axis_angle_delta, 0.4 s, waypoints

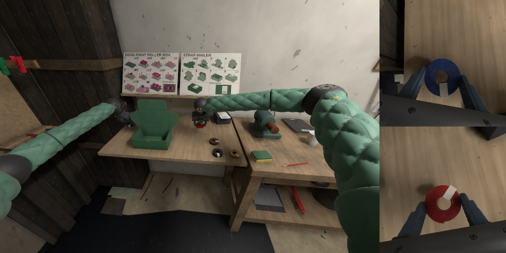R 924 -197 75, 43 -10 -90, -22 -98 0, 62. L 1060 321 48, 42 -22 -88, -46 -89 0, 61. Base. Head -8 31. Camera 155 -12 540, 84 -12 -52, -14 -99 0

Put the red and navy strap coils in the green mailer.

right position: -11.0 9.7 3.4; rotation: 0.27 0.96 -0.03 3.2; gripper: 5.7
left position: 0.0 0.0 -0.1; gripper: 5.6
base: 0.0 0.0 0.0
head: 0.1 0.0
